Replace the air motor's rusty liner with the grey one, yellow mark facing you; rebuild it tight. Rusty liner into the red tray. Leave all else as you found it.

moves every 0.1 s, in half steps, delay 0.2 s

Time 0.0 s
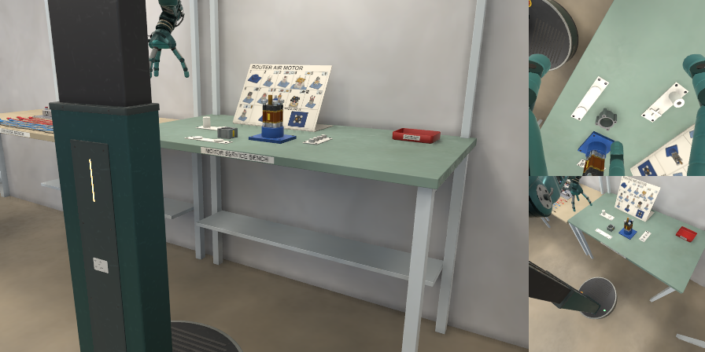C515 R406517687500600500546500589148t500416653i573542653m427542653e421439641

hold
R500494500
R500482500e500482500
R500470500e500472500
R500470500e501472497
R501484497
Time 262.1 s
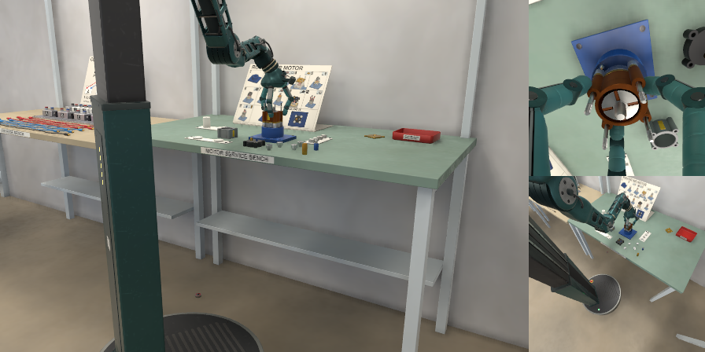C515 R510551671500600500402500478058t500461652i532518652m469518652e469494605

Rt500519495
Ri482488493m517489494
hold
R502498499i482488493m517489494
Ri482488493m517488494
Ri482488493m517488494
Ri482488493m517488493
Ri483487493m517488493
R500494500i483487493m517488493
R500486500i483487493m517488493
R500476500i483487493m517487493
R500470500i483487493m516487494
R500466500i483486493m516487494
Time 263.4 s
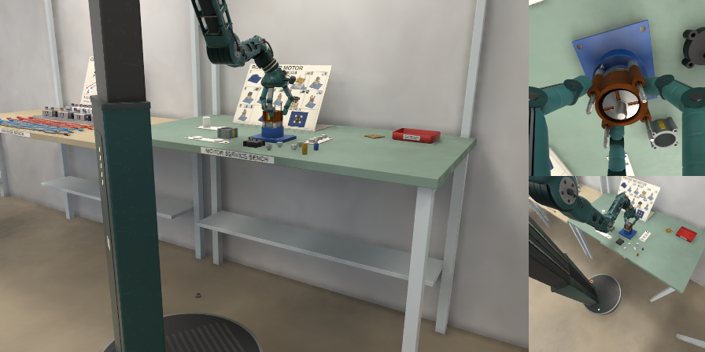C515 R510550671500600500402500478058t500461652i532518652m469518652e469494605

R500466500i483486493m516487494
R500468500i483486493m516487494
R500470500i483486493m516487494
R500468500i483486493m516486493
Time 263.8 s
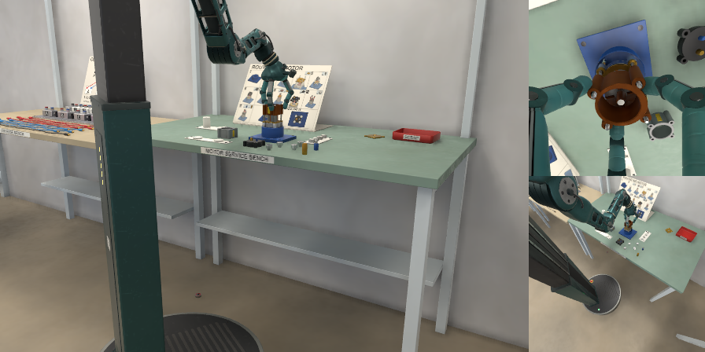C515 R510544671500600500402500478058t500461652i532518652m469518652e469494606

R500468500i484486493m516486493
R499468498i484485493m516486494
R499470498i484485493m516486494
R500470500i484485493m515486494
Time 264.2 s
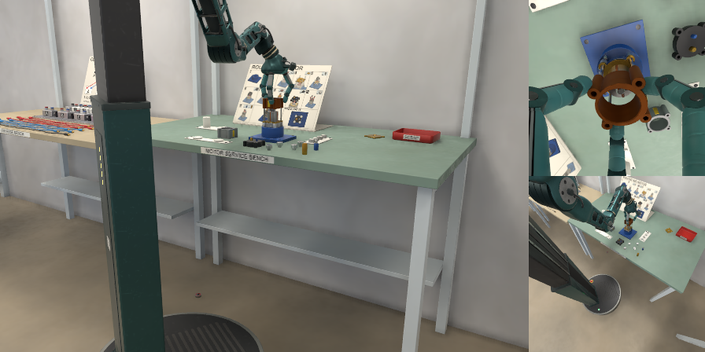C515 R510538671500600500402500478058t500461652i532518652m469518652e470494607

R500472500i484485493m515486493
R500480500i484485493m515486493
Ri484485493m515486493
Ri484485493m515486494
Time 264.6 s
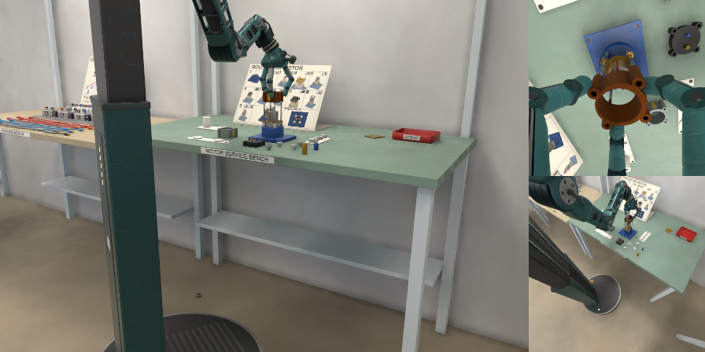C515 R510533671500600500402500478058t500461652i532518652m469518652e470493608

R499498498i484485493m515486494
Ri485484493m515485494
R503492497i485484493m514485493
R508480493500502500500i485484493m514485493
R527476480500506500500i485484493m514485493
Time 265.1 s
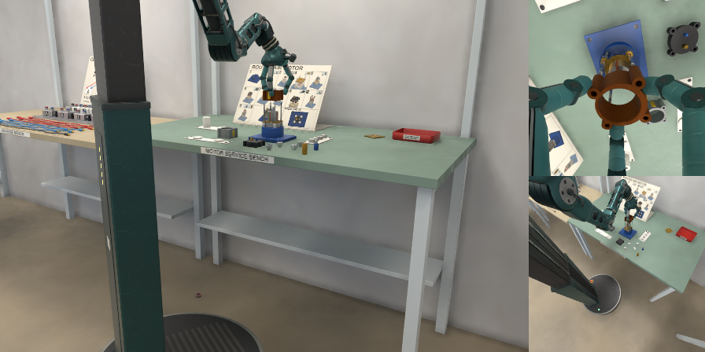C515 R510531671500600500402500478058t500461652i532518652m469518652e470493608

R554484461500510500500i485484493m514485494
R582494441500512500500i485484493m514485494
R599498429500514500500i485484493m514485494
R607498424500516500500i485484493m514485494
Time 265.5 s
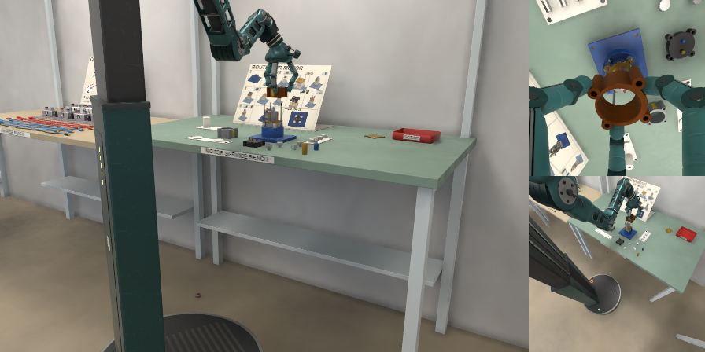C515 R516528667501600500402501482058t500461652i532518652m469518652e473492607

R609498421500516500500i485484493m514485494
R607498422500514500500i486484493m513485494
R607496422500516500500i486484493m513485494
R607496424500516500500i486484493m513485494
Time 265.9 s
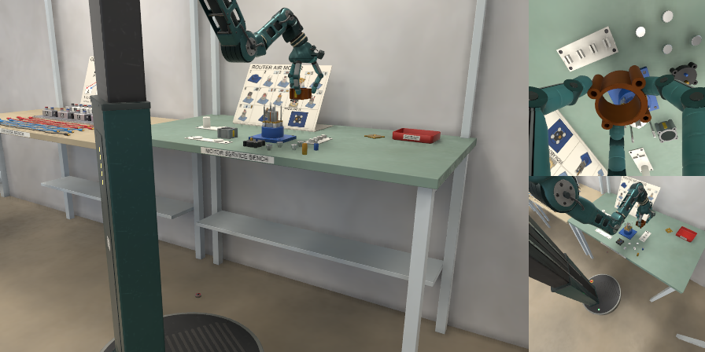C515 R537528652500600500400500492058t500461652i532518652m469518652e482493601

R607496424499516498500i486484493m513485494
R607498424499516498500i486484493m513485494
R607496424499516498500i486484493m513485494
R602496426500514500500i486484493m513485494
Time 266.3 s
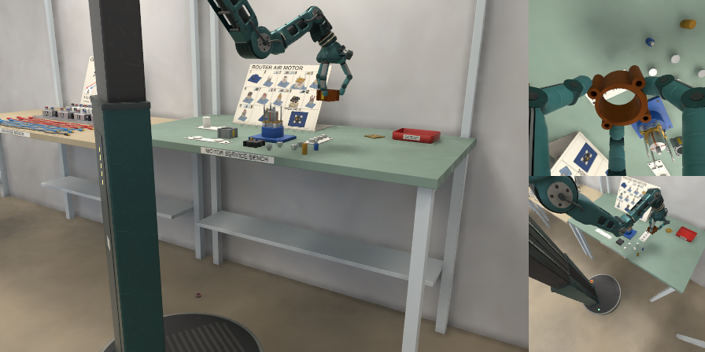C515 R559529637499600500400499503058t500461652i532518652m469518652e494490596

R592496433500512500500i486483493m512485494
R573496448499510498500i487483494m512485495
R549496465499508498500i487483494m512485495
R525496481i487483494m512485495
